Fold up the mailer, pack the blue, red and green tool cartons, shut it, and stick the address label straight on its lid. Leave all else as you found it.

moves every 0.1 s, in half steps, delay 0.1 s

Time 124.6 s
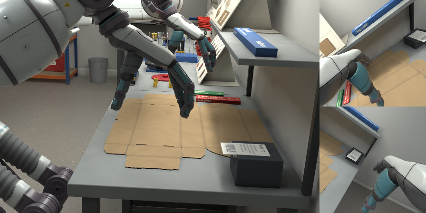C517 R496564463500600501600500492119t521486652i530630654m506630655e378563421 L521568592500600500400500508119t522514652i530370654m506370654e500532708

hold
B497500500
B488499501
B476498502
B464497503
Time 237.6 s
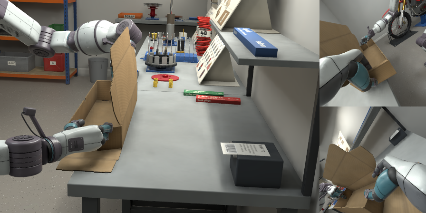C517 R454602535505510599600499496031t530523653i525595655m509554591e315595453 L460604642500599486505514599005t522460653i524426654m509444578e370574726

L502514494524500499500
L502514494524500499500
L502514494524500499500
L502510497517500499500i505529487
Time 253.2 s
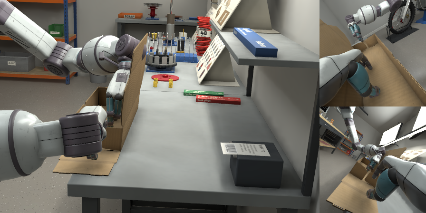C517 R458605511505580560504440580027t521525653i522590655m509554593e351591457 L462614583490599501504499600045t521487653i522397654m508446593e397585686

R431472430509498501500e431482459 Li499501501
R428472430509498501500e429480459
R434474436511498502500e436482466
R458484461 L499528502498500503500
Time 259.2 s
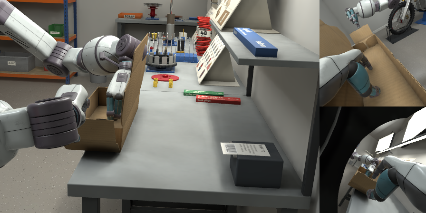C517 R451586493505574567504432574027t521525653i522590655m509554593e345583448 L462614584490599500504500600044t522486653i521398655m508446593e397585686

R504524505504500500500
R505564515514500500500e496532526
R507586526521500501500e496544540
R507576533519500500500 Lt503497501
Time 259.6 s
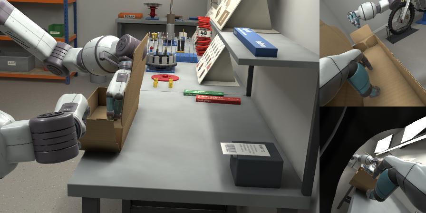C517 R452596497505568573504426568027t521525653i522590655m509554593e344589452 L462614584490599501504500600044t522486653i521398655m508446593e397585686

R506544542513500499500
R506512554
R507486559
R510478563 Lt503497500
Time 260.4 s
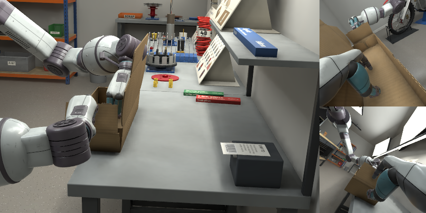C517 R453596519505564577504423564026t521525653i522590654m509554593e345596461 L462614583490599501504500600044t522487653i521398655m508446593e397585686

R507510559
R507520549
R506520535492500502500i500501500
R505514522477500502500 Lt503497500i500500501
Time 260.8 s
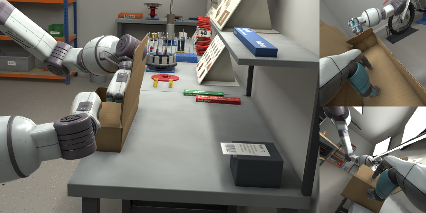C517 R454599531504565576504424565027t521525653i522590654m509554593e346600465 L462614584490599501504500600044t522487653i521398655m508446593e397585686

R505506515466502502500
R503506514462502504500i499501501
R505506515462500504500
R505508515462500504500 Li500499499
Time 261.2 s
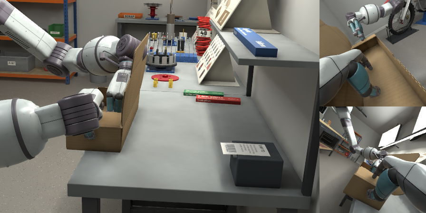C517 R454600533503580559506441580027t521525653i522591655m509554593e348595460 L462614584490599500504501600044t522486653i521398655m508446593e397585686

R505508515461500501500 Lt502497500i500498499
R503508514461500501500e529460473 Lt500495500i500503499m500500499
R504510512462500504500 Lt499493500i500507500m500501496
R504512509462500504500 Lt499494500i500505500
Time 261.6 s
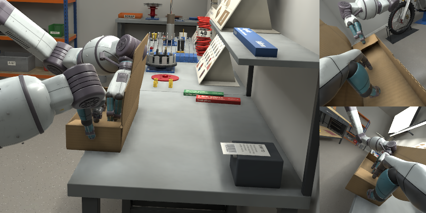C517 R454602535502595532506468595027t521525653i522592655m509554593e356585454 L462614584490599501504500600044t522486653i521398654m508446591e397585686

R504514512463500502500i500499499 Lt500496500i501504500m500500496
R504514512460500503500 Lt500496500i501502500m500500496
R504516509460500503500 Lt500497500m500499497
R504516509462500504500i500499500 Li500501500m500500499
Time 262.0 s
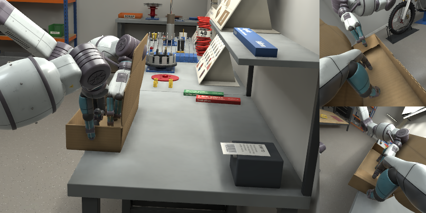C517 R454604537500600508506492600027t521525653i522591654m509554593e362581453 L462614584490599501504500600044t521487653i521398654m508446587e397585686

R503514507470500502500 Lt500498500m500500502
hold
R504504500 L499526502m500500503
Ri500500501
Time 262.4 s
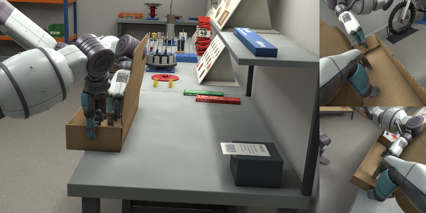C517 R454605537499600491507509599027t521525653i522590654m509554593e368578455 L462614584490599500504500600044t521487653i521398654m508446588e397585686

Li500500501
Rt501503500i500501500 L499526502497500501500t500498501m500500501
R502506497t501506499i501495499m500500499 L496526502498500496500
R502508494i501494499m500500497 L496526502498502492500m500500501
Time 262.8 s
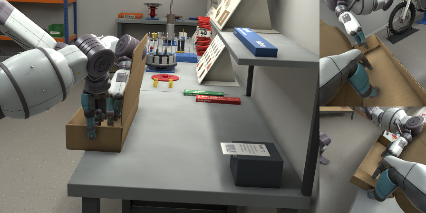C517 R454605537499600491506509599025t521527653i522591655m509554593e368578455 L462614583490600500504500600044t521487653i521398655m508446590e397586687

R503508492502500501500m500500497 L496526502496502491500t500499500
R504506490t500502500i500494499m500500497 L496526502498500492500
R504506490t500502500 L496526502498500492500t500498500i501501500
R504506490502500501500 L496526502498500492500t500498500
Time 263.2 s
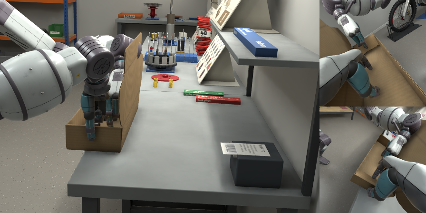C517 R454606536499600492506508599020t522531652i522588654m509554589e368578454 L462614583498600499504501600044t522487653i521398655m508446590e395586689

R504506490503500499500i501495499 L496526502499500490500
R504504490504500500500t500501500 L496526502499500490500
R502504489506500499500i501495500 L496526502498500492500i501500500
R502504489507500500500m500500499 L497526501497500493500i500501500
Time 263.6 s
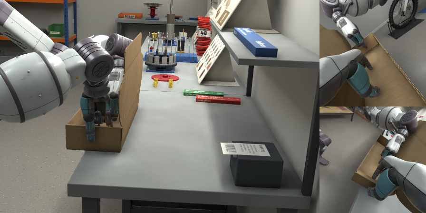C517 R454607534499600494506506600018t522533652i523588654m509554589e366578453 L461614584506600499504501600044t521487653i521398655m508446590e392587691

R502504489507500500500t500501500i501494499
R504504490509500501500t500502500
R504504490510500499500i501493499
R504504490508500498500
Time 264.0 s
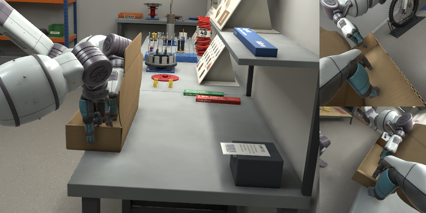C517 R454607533500600501506499600016t522534652i523587654m509554588e363579452 L461614583508600499504501600044t521487653i521398654m508446590e391588692

R502504489507500500500
R503504492507500500500i500494499 Li501500500
R503502495
Rt500502500i501492499 Lt500498500
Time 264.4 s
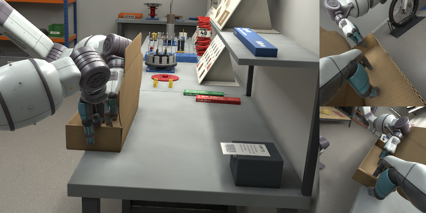C517 R454608532500600505506495600016t522535652i522587655m509554588e361580452 L461614583508600499504501600044t521487653i521398654m508446590e391587692

Rt500503500i501492499
R504500498502500501500t500504499i501491498
R503496495507500500500t500504499i501490498
R503492495510500499500t500505499i501489498m500500499
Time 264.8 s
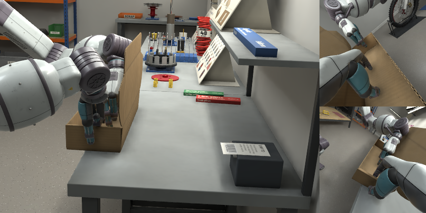C517 R454607532500600506506494600011t522538652i523584654m509554588e361580452 L461614583508600499504501600044t521487652i521398654m508446590e391588692

R504492493513500499500t500504499
R504492493513500499500t500504499i502489498m500500499
R504492493512500500500t500505499i502488497m500500499
R504492493512500500500t500505499i502488497
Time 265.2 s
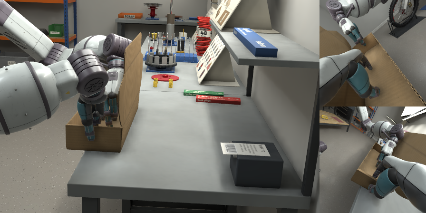C517 R454605532501599514506486599004t522543651i523581654m509554587e359581451 L461614583508600499504501600044t521487652i521398654m508446590e391588692

R504492493514500500500t500505499i502487497m500500499
R502494494t500505499i502487497
R503496495504500500500t500505499i502486496
Rt501507498i502484495m500500499
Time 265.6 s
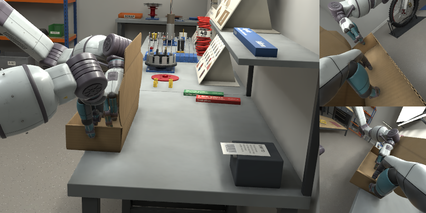C517 R454604532501598521506479598000t522547650i524578654m509554586e357582451 L461614583508600499504501600045t521487652i521398654m508446590e391588692

Rt501508498i502483495
Rt501509498i503482495
R503500495t501510497i503481494m500500499
Rt501512496i503479493
Rt501513496i503478493
Rt502514495i504477492m500501499
Ri504476492
Rt502515494i505475491
R503500495503500499500t502516494m500500499
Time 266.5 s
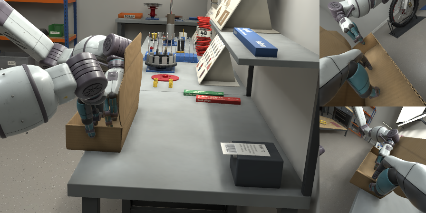C517 R454604532501598522506478597000t522549651i524577655m509555583e357582451 L461614583508600499504501600044t521487652i521398654m508446590e391588692

R503500495504500500500t502517493i504474490
R500498496507500500500i503473489m500500499
R500496496507500500500t501518493i503472489m500500499
R503494495507500500500t502519492i504471488
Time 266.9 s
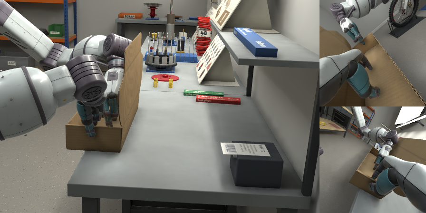C517 R454604532501597526506474596000t523549651i525577655m509555582e356583451 L461614583508600499504501600045t521487652i521398654m508446590e391588692

R503494495507500500500
Rt502521491i504470487m500500499
Rt502524490i504468486
R500494496t501525489i498467485m500500499
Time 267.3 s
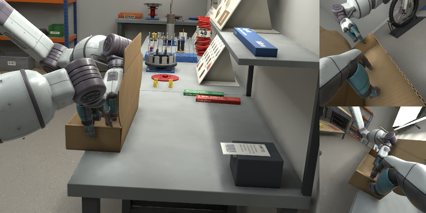C517 R454603532502596528507472596000t525548651i535575655m509555581e355583452 L461614583508600499504501600044t521487652i522397654m508446590e391588692

Rt501527488 L501526503
Rt508528488m500500499
R507496497t509529487i505467485
hold
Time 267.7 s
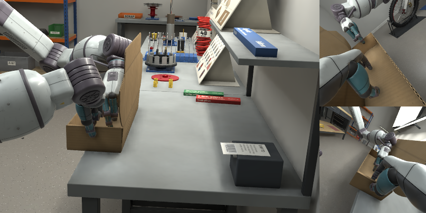C517 R454603532501596528506472596000t519548651i525575654m509555580e355583451 L461614583508600499504501600044t521486652i521397654m508446590e391588692

Rt509531486i505466485m500501499
hold
Rt510531485i505466484
hold
R506500499496500500500
R504504500486500500500
R506508502478500500500
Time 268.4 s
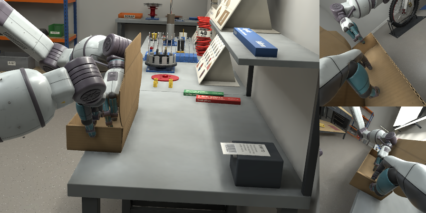C517 R454603532501596526506474596000t520548651i525574655m509556579e355583452 L461614583508600499504501600044t520486652i521397654m508446590e391588692

R505514503476500501500
R505520503476500501500t511532485m500500499
R506526502476500501500 L501526503
R506532502475500503500t506531486i506466484
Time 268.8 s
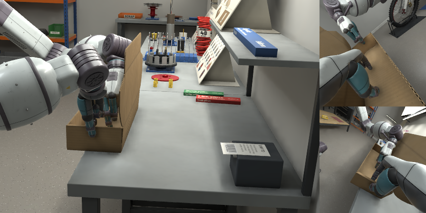C517 R454603532501599511506489599000t520546652i525573654m509556579e360580451 L461614583509600499504501600043t520485652i521397654m508446590e391588692

R506536502475500503500
R506538499477500502500
R506538494
hold
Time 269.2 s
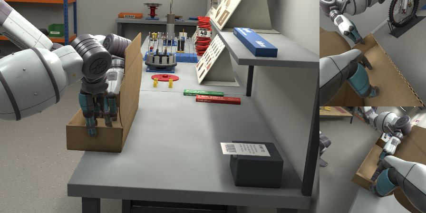C517 R454603533500600496506504600000t519544652i525571653m509556578e365577452 L461614584509600499504501600043t519485652i521396654m508446590e391588692

hold
Rt506529488i505474489
R505540492496500502500t505523492i504479493
Rt505520493i503483494
Rt504517495i502485496
R504542490t503516495i501487496
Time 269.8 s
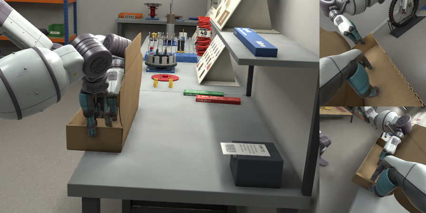C517 R454603533500600496506504600000t520543652i525571653m509556578e366577452 L461614584509600499504501600043t519485652i521396654m508446590e391588692

Rt503515496i501488497
Rt503513496i502487496
R505536492i502487497
R505538492t503512497i502488497
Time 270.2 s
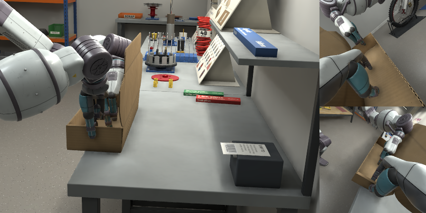C517 R454604533500600496506504600001t520543652i524574654m509556578e365577452 L461614584509600499504501600043t519485652i521396654m508446590e391588692

R504538490
R504534490
R504536490t502511497i502487496
R504536490
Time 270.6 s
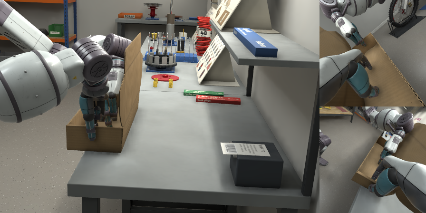C517 R454606533500600496506504600003t521543653i524576655m509556578e365578452 L461614584509600499504501600043t519485652i521396654m508446590e391588692

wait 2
R504530490
R504534490
R503538492
R504538490
